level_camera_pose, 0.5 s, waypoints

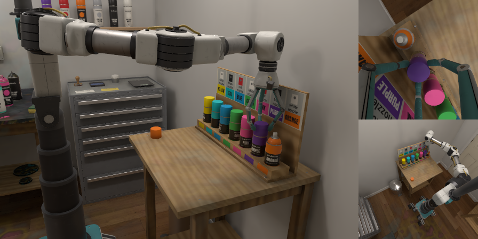R 298 362 957, 0 100 0, -80 0 60, 46, tips 0 -29 198, 26 14 199, -25 15 199. Base. Camera 1364, 0 33 94, 100 -1 0
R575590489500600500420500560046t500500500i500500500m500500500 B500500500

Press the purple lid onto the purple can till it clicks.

R574590489500600500420500560052t500497500i503502500m497502500
